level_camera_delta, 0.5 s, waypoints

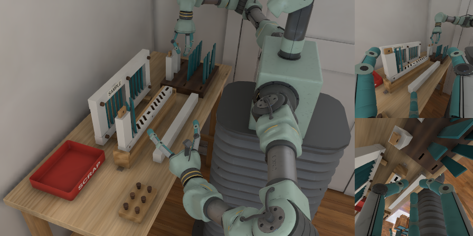R 41 655 1345, -4 99 -15, 97 0 -24, 27, tips 0 -22 147, 19 10 146, -19 11 147. L 0 651 737, -31 -6 95, 83 -50 24, 142, tips 0 82 147, 71 -41 147, -71 -41 147. Base. Camera 847, 1 61 79, 100 -2 0

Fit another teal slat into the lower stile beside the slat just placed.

R540528581501515500501t500500500i499500500m500500500 L500500500 B500500500
